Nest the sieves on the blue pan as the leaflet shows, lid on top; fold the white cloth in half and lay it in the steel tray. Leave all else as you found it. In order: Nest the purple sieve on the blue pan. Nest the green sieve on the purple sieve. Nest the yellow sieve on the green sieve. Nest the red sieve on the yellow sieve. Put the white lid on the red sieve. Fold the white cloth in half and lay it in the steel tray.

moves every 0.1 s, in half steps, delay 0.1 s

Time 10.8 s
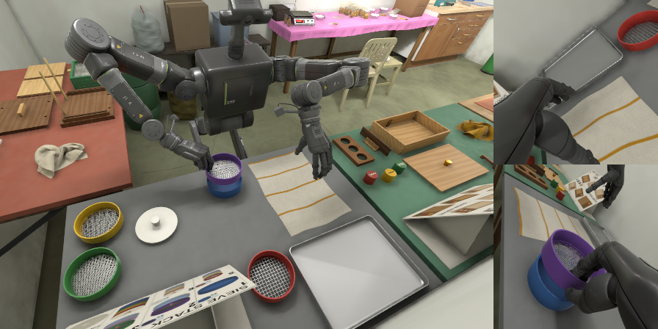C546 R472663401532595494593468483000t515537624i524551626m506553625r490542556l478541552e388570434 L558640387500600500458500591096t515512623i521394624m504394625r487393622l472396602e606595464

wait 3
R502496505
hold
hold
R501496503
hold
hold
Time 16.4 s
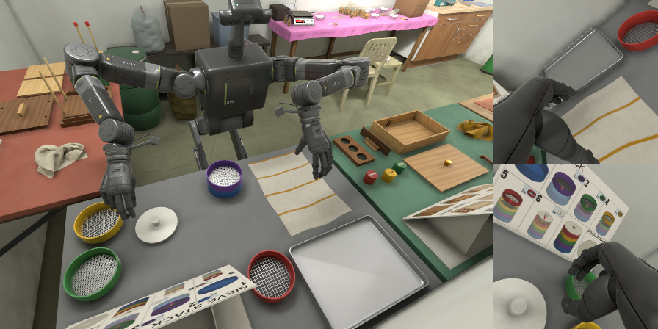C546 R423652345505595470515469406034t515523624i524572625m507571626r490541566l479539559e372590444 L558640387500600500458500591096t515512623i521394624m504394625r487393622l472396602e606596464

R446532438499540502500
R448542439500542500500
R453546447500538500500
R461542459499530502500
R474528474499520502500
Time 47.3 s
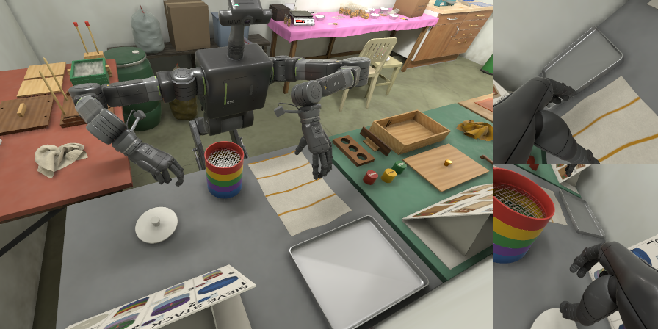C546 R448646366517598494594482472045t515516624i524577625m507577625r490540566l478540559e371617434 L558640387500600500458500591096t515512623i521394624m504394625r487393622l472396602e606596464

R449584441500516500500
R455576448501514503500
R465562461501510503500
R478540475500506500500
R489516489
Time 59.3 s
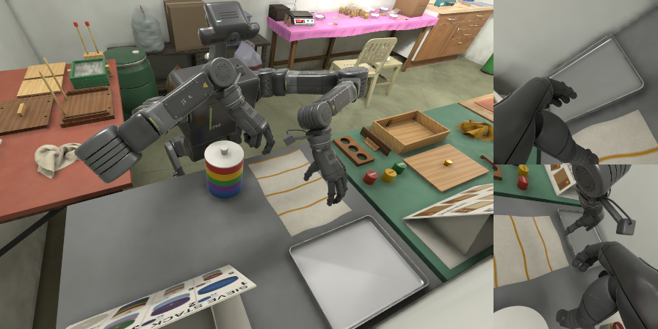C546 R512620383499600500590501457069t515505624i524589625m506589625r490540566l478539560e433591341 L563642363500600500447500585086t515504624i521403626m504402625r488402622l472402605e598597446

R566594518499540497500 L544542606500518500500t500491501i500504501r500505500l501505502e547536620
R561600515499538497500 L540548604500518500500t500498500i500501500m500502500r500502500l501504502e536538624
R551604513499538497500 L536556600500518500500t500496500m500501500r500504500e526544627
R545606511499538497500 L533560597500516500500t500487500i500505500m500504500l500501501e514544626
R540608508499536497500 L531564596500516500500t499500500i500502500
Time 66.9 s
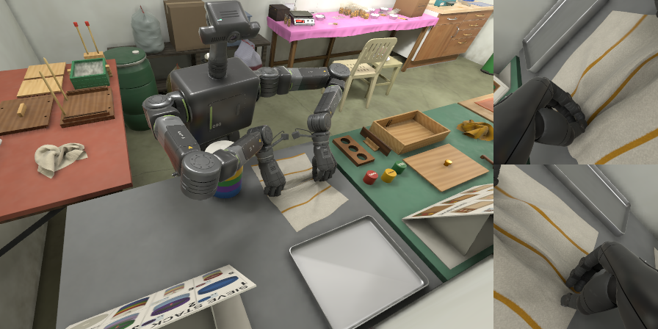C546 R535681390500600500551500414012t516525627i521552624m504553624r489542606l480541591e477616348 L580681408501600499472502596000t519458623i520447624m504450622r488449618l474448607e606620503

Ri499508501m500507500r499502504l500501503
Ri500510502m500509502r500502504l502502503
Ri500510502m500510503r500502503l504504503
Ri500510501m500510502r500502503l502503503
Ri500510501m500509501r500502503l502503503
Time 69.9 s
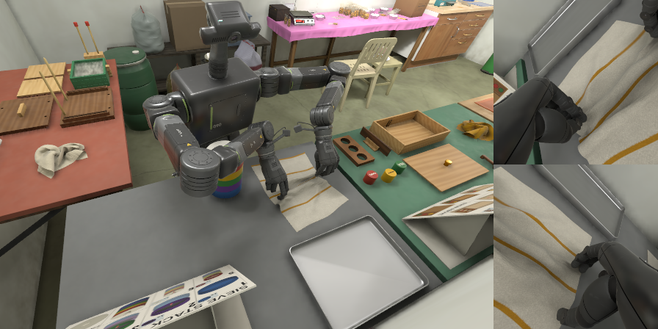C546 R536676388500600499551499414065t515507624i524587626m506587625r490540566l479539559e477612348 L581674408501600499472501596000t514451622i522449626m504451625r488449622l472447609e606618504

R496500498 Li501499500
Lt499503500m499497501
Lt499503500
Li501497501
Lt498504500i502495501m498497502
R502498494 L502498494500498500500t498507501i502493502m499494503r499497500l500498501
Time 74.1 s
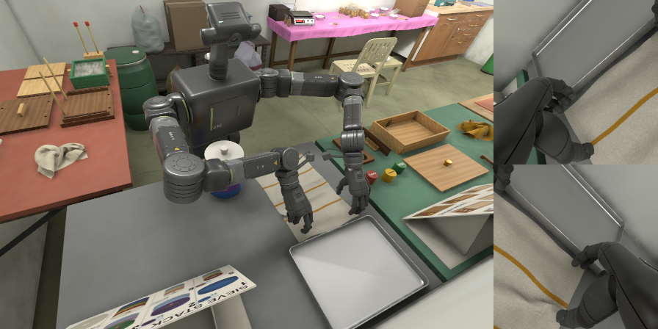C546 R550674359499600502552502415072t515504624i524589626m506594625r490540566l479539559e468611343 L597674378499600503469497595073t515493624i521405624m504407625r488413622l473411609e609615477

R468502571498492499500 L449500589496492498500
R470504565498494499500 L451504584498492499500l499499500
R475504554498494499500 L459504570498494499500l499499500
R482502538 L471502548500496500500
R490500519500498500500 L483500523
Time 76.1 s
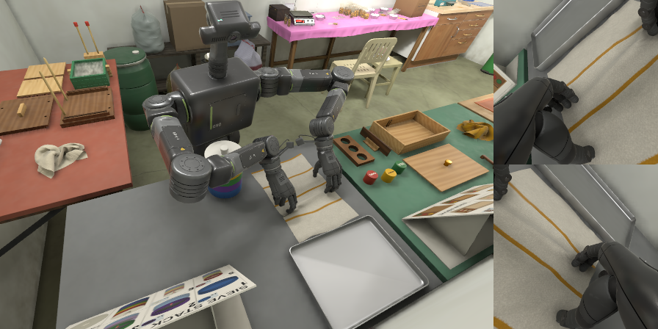C546 R542681378501600499559499420070t515504624i524589626m506590625r490540566l479539559e471614345 L584681402501600499462502592070t514496624i521410625m504411625r488410622l472409609e608620496

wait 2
Rt500504500i500497500m500496500 Lt501495500i500505500m500504500r500504500l500504501
Rt500510500i500491500m500491500 Lt500489500i500510500m500509500r500510500l500509501
Rt500512500i500489500m500488500 Lt500486500i500513500m500512500r500512500l500512500
Rt500508500i500489500m500488500 Li500512500m500512500r500512500l500510499
Rt500499500i500495500m500488500 L497504501500500500500t501492500i500502500m500501500r500503500l500502499
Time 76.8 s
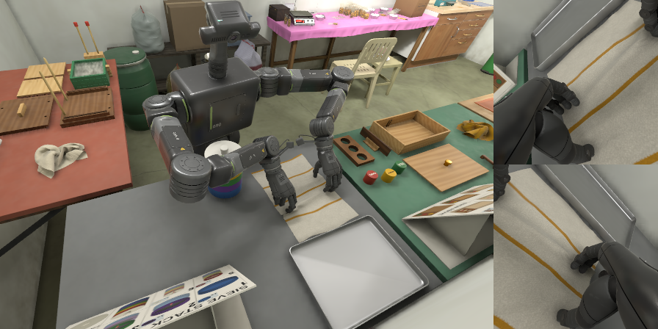C546 R542681378501600499559499420062t515506624i524581626m506584625r490540566l479539559e471614345 L584681402501600499462502592060t514493624i521420625m504415625r488419622l472418610e608620496

Ri500494500m500495500 Lt502482498i500506499m500503499r500502500l500501500
Rm500494500 Lt503472496i499510498m500506499r500501500l500501500
Rt501507500m500497499 Lt503471495i499512498m501507499r500502500
Rt501518499i499494498m500492498r500500497l500500498 L501504498498500499500t502475495i500510498m500509499r500505500l500504500
Rt502529497i498489497m500488496 Li500508499m500510499r500508500l500507500
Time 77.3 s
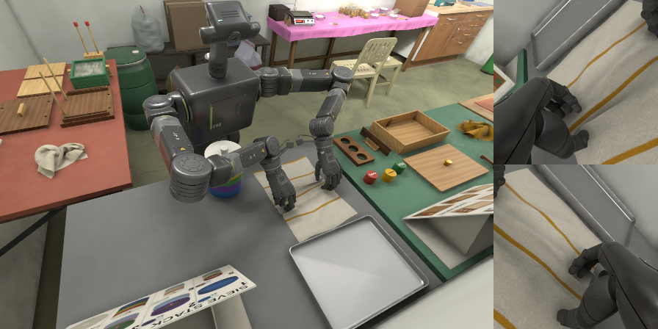C546 R542681378501600499559498420054t515505624i524573626m506576626r490540566l479539559e471614345 L584681402501600499462502592026t516468622i520433624m504422625r488425622l472423609e608620496

Rt502531496i498488497m500489497r500500497l501500497 Lt500500501i500504500r500508500l500508500
Rt502529495i499490498m500491498r500500497 Lt499506503i500501501m500506500r500507500l500507500
Ri500492499m500492499r500500497l501501498 Lt499508503i500499501r500505500l500505500
Rt499488503i502511503m500509503r500500502l500500503 Lt499507502r500504500l500504500
R497498501498500499500t498482505i502515504r500500502l500500503 Lt499507502i500498501m500502501r500503500
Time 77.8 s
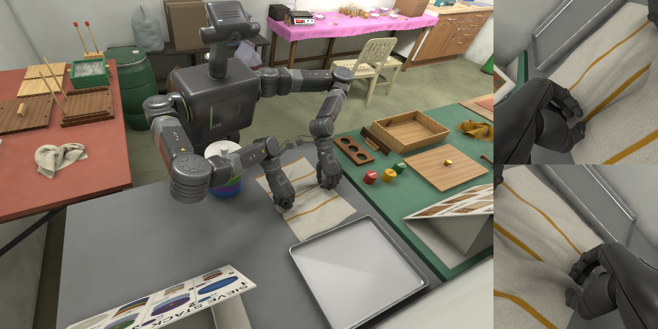C546 R542682378501600499559499420007t517537620i522559622m506561622r490540562l479539556e471615345 L584682402502600498462503592012t516462621i520440623m504431624r488435622l472433609e608620496

Rt499484504i502518503m500511503 Lt499507502l501502500
Rt499488502i501513501r500500502l500500502 Lt499507502i500498501
Rt499488501i500509500 Lr500501500l500501500
Rt499487501i500505500 Lt500506502l500501500
Rt499487502i500497500 Lr500501500
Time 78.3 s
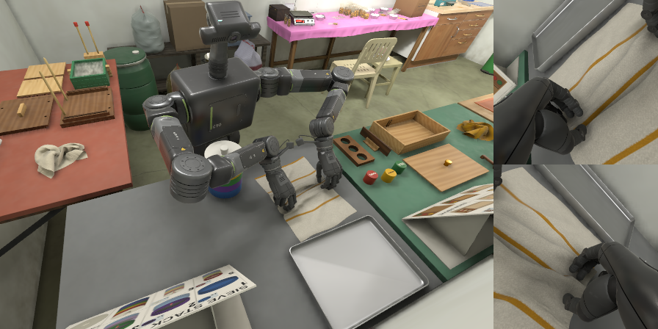C546 R542681378502600498559498419033t515527623i524578626m506572625r490540565l479539560e471614345 L584681402502600498462503592016t516466622i520438625m504431625r488438622l473436609e608620496

Rt499487502i500494500 Lt499506502
Lr500501500l500501500
Rt499488501
Rt499491501i500498500m500499500
R497506503t500501501i500494500m500495500 L496502505506500502500t499509502i501496501m500499500r500497500l500497501
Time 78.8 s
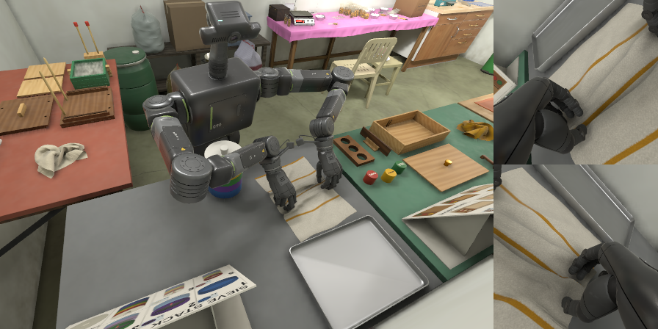C546 R543681378502600498559498419035t515523624i524573626m506572625r490540566l479539560e471614345 L585681402502600498462503592016t516466623i520438625m504431625r488439622l472438609e608620496

R497506501t500503500 L498502506511500505500t499517502i501488501m500492500r499487501l500490501e502486486
R498506499t500503500i500494500m500495500 L499500502517500507500t499523502i500481501m500487500r500482501l500480501
R501506494498500499500t501504500i500494500m500495500 L501498498517500507500t500521501i500480500m500487500r500480500l499482500
R504506491i500494500m500495500 L503498493515500506500t500517500i500481500m500488501l500486499
R504506491t501500500i500494500m500495500 L507500488513500506500t500509499i500483499m500490500r500493499
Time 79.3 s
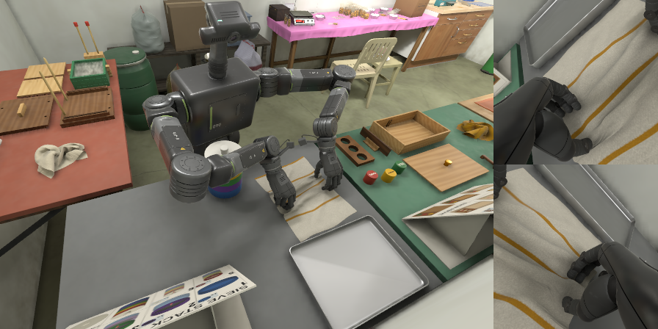C546 R543681378502600498560498420026t514523625i524564626m506565625r490540566l479539560e471614345 L584680403497600508462492592052t515488625i521423625m504420625r487419622l472418610e608617493

R504506491498500499500i500494500m500495500 L509500484509500504500t500502499i500487499m500492500l501497499
R503508488i500494500m500495500 L510500481t500498500i500488500m500492501
R502508490i500493500m500495500 L510502481m500494501
R502508490i500493500m500495500 L510504481499500497500
Ri499493499m500495500 L509506484495500496500i501495500
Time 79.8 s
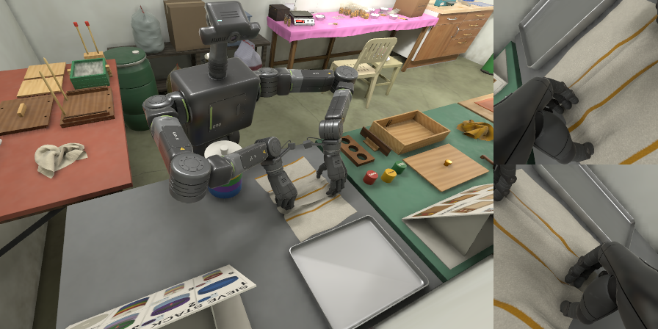C546 R544681376502600498560498420024t514517625i524555626m506557625r490540566l479539560e471614345 L586680399495599512462487592063t515491624i520413625m504414625r487415622l473413609e609616488

R501508494496502498500i499493498m500495500 L507508488491498496500m500497501
Rm500495500 L505508493489498495500i501496500
Rm500494499 L503508497487500494500i500496500m500498501
Rt501509499m500496499 L501508498489500495500i500497500m499498501
Rt502520497i499497499m499496497r500501499l500500498 L498506499491500496500i500498500
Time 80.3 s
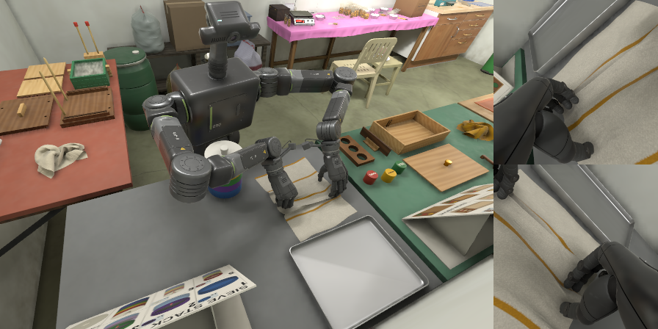C546 R544681376502600498559497420017t514516625i523547624m506549625r490540566l479539560e472614345 L588681397500600502462498592063t515491624i521412625m505414625r487415622l473413609e609618490

Rt503530493i497493497m499493495r500500497 Li501496500
Rt504536491i497490496m499491495l501500497 L500504500498500499500t501496500i500501500m500501500r500504500l500503500
Rm499492496r500500497 Lt501491500i500505500m500503499
Rt503523492i497492496m499493497r500500497l501501497 Lt501486499i500508500m500505499r500503500
Rt503524492m499492497r500500497 Ll500501500
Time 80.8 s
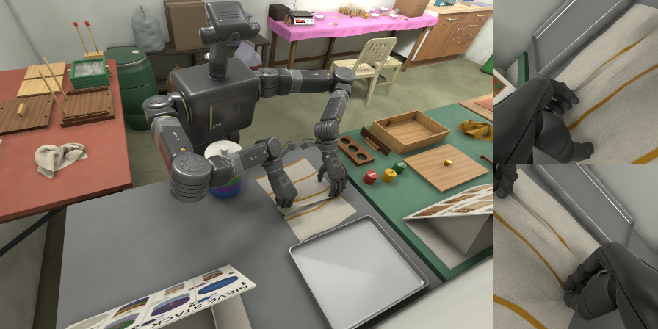C546 R544681376502600497559497419000t515531623i524542623m506543622r490540562l479539557e472615345 L587681397501600499462502592061t515490624i521415626m504415625r487418622l473416609e608619492

Rt503525492r500500497l500500498 Lt501489499i500503500r500502500l500502500
Rr500501497l500500498 Li500502500m500503500r500504500l500504500
Rt503525491m499492495l500500498 Lt500493500r500504500l500504500
Rt503525491r500501498l500501498 Lt500495500i500501500r500503500l500503500
Rr500501498l500501498 Lr500502500l500502500
R500504496499500497500t502523492i496495497m499494496r500501499l500500499 L502504496t501490499i500503499m500502500
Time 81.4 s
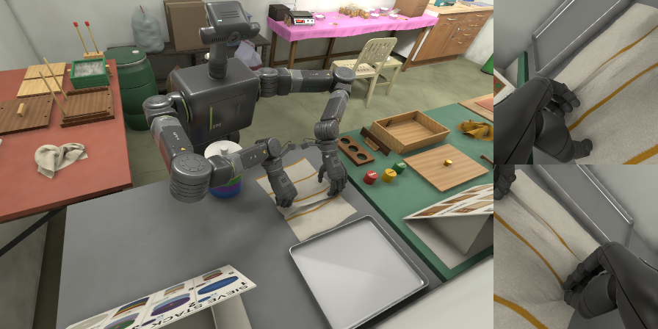C546 R544681376502600497559496420000t515532624i524543623m506543623r490541558l478541553e472615345 L587681397501600499462501592052t515487624i521420626m504420625r487423622l472421609e608619492

R500504496495500496500t501514496i499503500m500505499r500500502l500500502 L502504494t501481497i500507499m500504499
R500504496493500495500t500501499i501516502m500515501r500499507l501498506 L503504493496500498500t502471494i500512498m500507499r500501500l500501500
R500502496492500494500t500495501i502520502m500517502r500499506l500499504 L504504491t502472494i500511499m500507499r500502500l500502500
R500502496493500495500t500492501i501519501m500519502 L504502491496500498500t502481495i500510498m500507499r500505500l500505500
R499502497494500498500t500493501r500500502l500500502 L504500491t501490498i499510499m500508500r500507500l500507500
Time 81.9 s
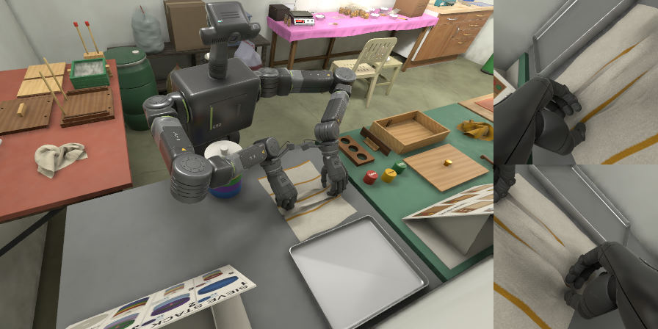C546 R545681375506600493559491420013t515531623i524560625m506558624r490540563l478539557e472615345 L588681396502600497462503592016t517460619i521430624m504428624r488425622l472423609e608619492

R497504497496500498500t500494501i500504500m500506500r500500502 L504498491498500499500t500494499i499509499m500507500r500507500l500507500
R500504496t500494501 L504498491t500495500i500507499m500506500r500506500l500506500
R501504494r500500502l501500502 L502498490498500499500t500495499i500506499m500506499r500506500l500506500
R501504492i500499500 L503498488t500495499i500505499m500505499r500506500l500506500
R501506492t500502500l500500501 L503498488t500495499i500505499m500505500r500505500l500505500
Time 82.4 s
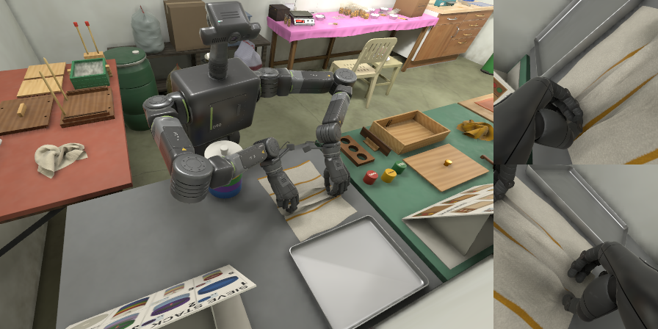C546 R545681374507599492559489420026t515525624i524567625m506567625r490540566l479539559e472615345 L590682393502600496462505592000t517452618i521441623m504438623r488435622l472433609e609620490

R502506490t500509499i499497500m500498500r500500498l500500498 L504500491t500494498i500506499m500504500r500504500l500504500
R501506492t501515497i499496499m500496499r500500497 L501500492t498513506i500497502m500499502r500504500l500503500
Rt501517497i499495499m500495499l501500497 Lt498511506i500499502m500501502r500505500l500505500
Rt501513497r500500497l501501497 Li500499502m500501502r500506500l500505500
Rt500504500i500499500m500499500r500500497 Lt500502502i500500501m500503501r500506500l500505500
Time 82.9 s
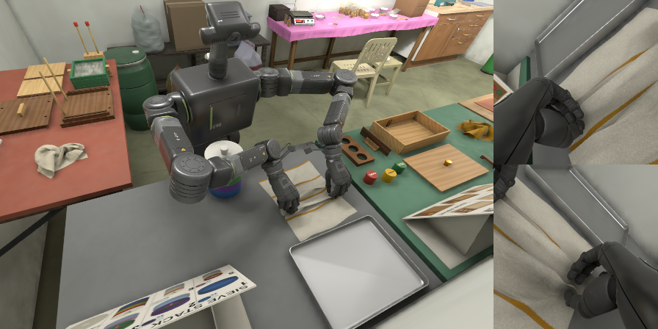C546 R546681373506599492559490420012t516535623i523562624m506563624r491540563l479539557e471615345 L590681391502600495462505592001t515458623i521442624m504442624r487443622l472441609e609620488

Rt500499500l500500498 Lt500500502i500502501m500504501r500506500l501505500
R497498501500500500500t499498501r500500497l500500498 L497498501t500499501i500503501m500504500r500506500l501505500
Rt500499500r499501498 Lt500497501i500503501m500505500r500506500l500505500
Rl500501499 L497500501t500496500i500505500m500506500l500505500
Lt500495500i500507499m500505500
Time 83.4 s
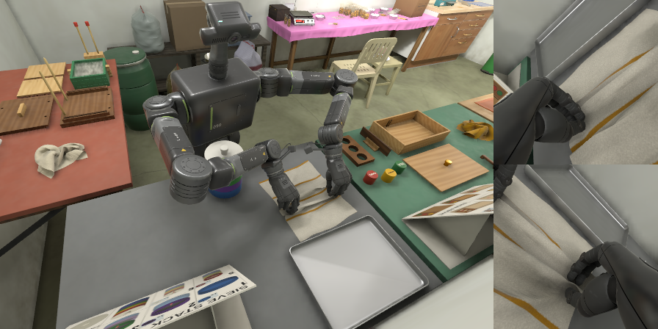C546 R546681373506599492559490420010t516537622i523561624m506562624r490541559l479540554e471615345 L591681391502600496462505592000t515457625i521445626m504448626r487452622l472448609e609619488

Rr500501500 Li500508498m500505499
Rt499498501 Lt501490497i500508497m500505498
Rt499497502i500501501m500501501r500500501l500500501 L498500504t502479492i499513495m500507497
Rt499496502r500500502l500499502 L498492504t503470487i498517493m501508496
L495482507t503471487
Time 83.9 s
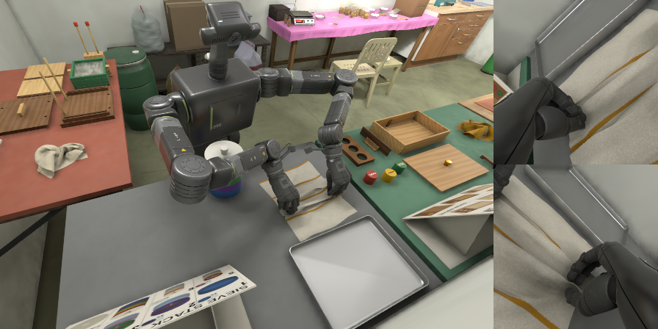C546 R546681373506599492559489420011t516537623i523562625m506563625r490541560l478541554e471615345 L591681391502600496462505592000t515455625i522448626m504452625r487453622l472451609e609619488

Rm500499500r500500502l501499502 L486478518
Rr500500502l501500502 L478480532502500501500t503473488i496518493m500508496
Rr500499502 L476488542504500502500
Rr500500502l500500502 L476494540504500502500t500501500i498503499m500499500r500498500l500499500
L481498529t502504500i501502499m501496500r500496500l500496500
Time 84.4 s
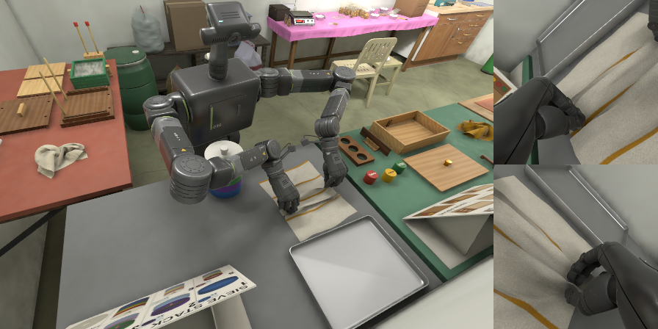C546 R546681373507599492559489420011t516536623i523562625m506562625r490541563l479540557e471615345 L587677398501600497462503592000t513453624i520448626m503453625r487453622l472451609e608619493

Rr500500501 L489498515502500501500m501497500
hold
Lt501492497i499506498m500501499
Rr500500501 Lt501496499i500504499m501500500
L497498501t501496499
Lt501497499i500503499
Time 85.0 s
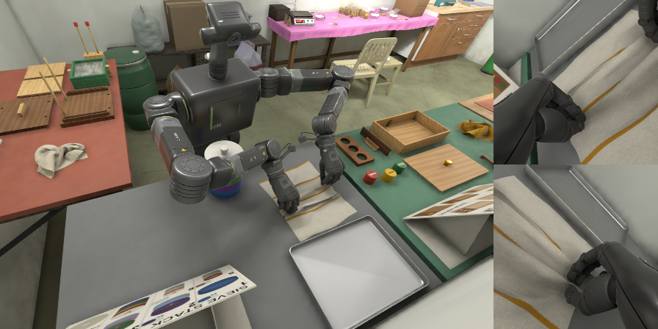C546 R546681373506599492559489420011t516536623i523562625m506562625r490540565l479540558e471615345 L585677401501600498462502592000t514456624i521448626m504450625r487449622l472447609e608619496

Lt501497499
Li499495501m500495500r501495500l500496500
Ll498491502
Li499490502m500495500r501491503l498491502
Li499489502m500493501r501489503l499490501
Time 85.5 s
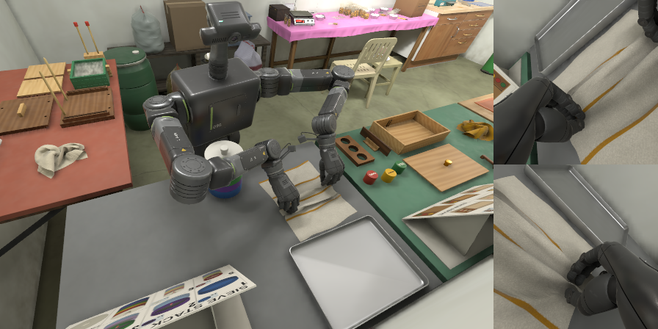C546 R546681373506599492559489420011t516536623i523562625m506562625r490541565l479540558e471615345 L585677401501600498462502592000t515455624i521443627m505446625r488445622l471441611e608619496

Li499489502m500493502r501489503l499490501
Li499489501m500492502r501491502l500490500
Li500491501m500492502r500491501l500490500
Li500495500m500492501r500492501l501490499
Li500495500m500492501r499492500l501490499
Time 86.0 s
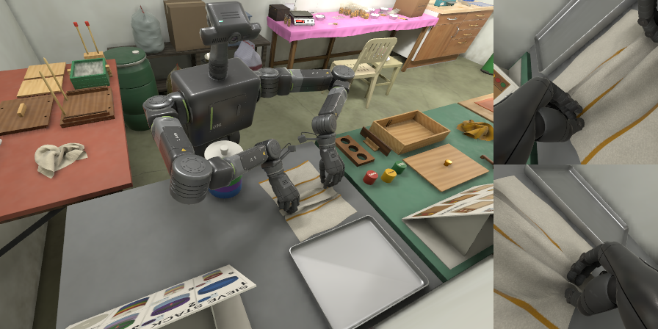C546 R546681373506599492559489420011t516536623i523562625m506562625r490541565l479540558e471615345 L585677401501600498462502592007t515454624i520429629m505435628r489429626l470426611e608619496

Li500495500m500492501r499492500l502490498
Lm500492500r500492500l502490498
Lm500492500r500492499l502490497
Li500495500m500492500r500492499l501490497
Ri498506500m498507501 Li500495500m500492500r499493499l500491497
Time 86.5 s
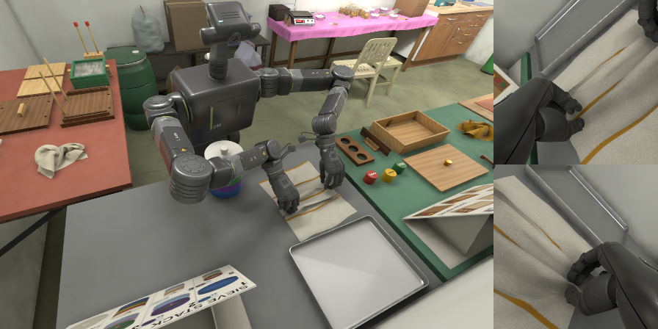C546 R546681373506599492559489420011t516536623i523562625m506562625r490541565l479540558e471615345 L585677401501600498462502592015t515454624i520426629m504422628r489417626l473410608e608619496

Rm498506500 Li500495500m500492500r499492499
Ri498507500m499506500 Li500495500m500492500r500492499l499494497
Ri499508501m500507500 Li500495500m500492499r500492498
Ri500508500m500507500 Li500495500m500492499r500493498
Ri500508500m500507500 Li500495500m500493499r499493498
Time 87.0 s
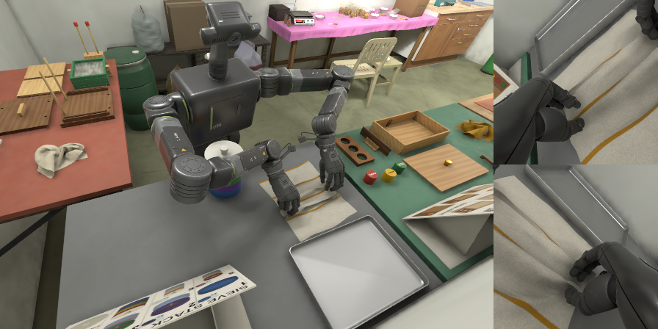C546 R546681373506599492559490420021t516536623i521572626m505571625r490541565l479540558e471615345 L585677401501600498462502592025t515454624i520419629m504410628r488405624l473401605e608619496

Ri500507500m499508500 Li500495500m500492499r499494498
Ri500508500m499508500 Li500495499m500492498
Rm500507500 Li500494499m500494498r500498499
hold
Li501495500
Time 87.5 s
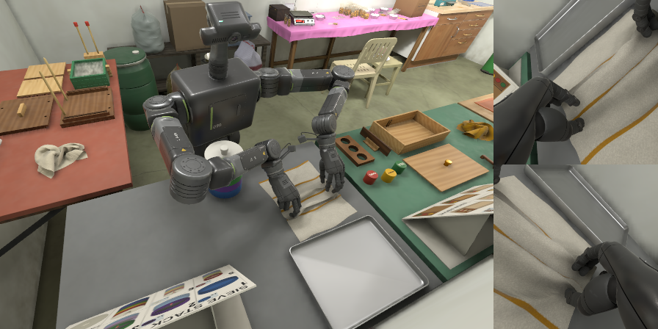C546 R546681373506599492559490420032t516536623i521583626m504583625r490541565l479540558e471615345 L585677401501600498462502592032t515454624i520415629m504398625r487398621l473401605e608619496

Rm500501500 Li501495499
Li500495499
Li500491498
Lt500509501i500489498
Li501490498
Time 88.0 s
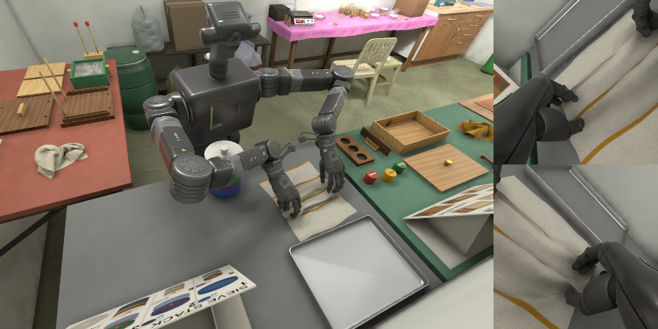C546 R546681373506599492559490420033t516536623i521584626m504584625r490541565l479540558e471615345 L585677401501600498462502592038t515454624i520405627m504398625r487397621l473401605e608619496

Lt500507501
Lt500502500
hold
hold
hold
Lt500499499
hold
Lt500499500
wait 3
R498502499504500502500 L498506499
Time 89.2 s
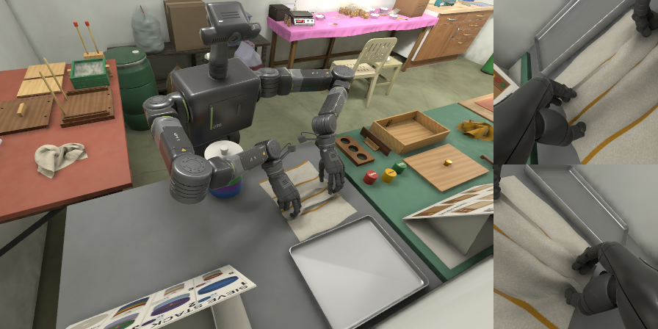C546 R546681373506599492559490420033t516536623i521584626m504584625r490541565l479540558e471615345 L585677401501600498462502592047t515461624i521399626m504398625r487397621l472400605e608619496

R498502499507500505500 L499514497
R499504497508500506500 L500518496
R499504497507500505500 L501518498
R498504499 L498514499
L497508501
